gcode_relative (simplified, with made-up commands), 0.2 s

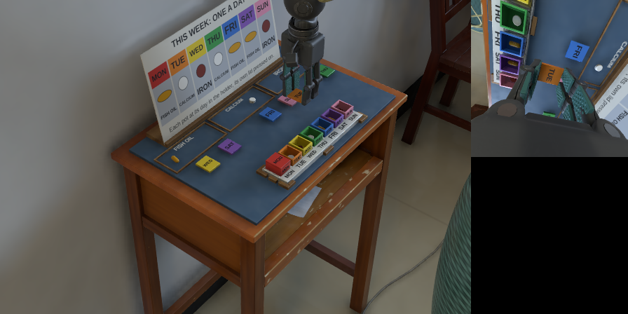R 681 -153 877, 0 -1 -100, 100 6 0, 39. Camera -178 977 1929, 51 -55 -66, -74 -68 -1

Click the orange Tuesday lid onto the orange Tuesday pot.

G91 G1 X-20.8 Y39.3 Z-0.3 A0.0 B0.0 C0.0 S31.3
